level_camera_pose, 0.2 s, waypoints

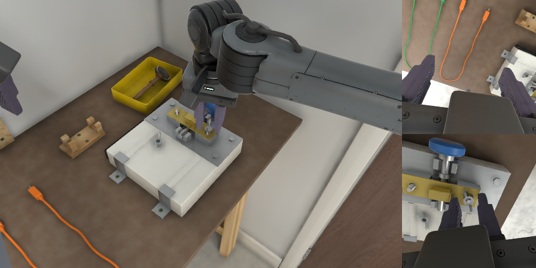R 27 465 437, 0 100 0, 97 0 -25, 26. L -259 290 253, -9 99 5, 44 0 90, 94. Camera 1412, 2 75 66, 100 -2 0
R507616359500600500597500475026 L435572313491599505544500590094

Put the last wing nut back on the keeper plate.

R504614359500600500597500475026 L435572313491599505545500589094
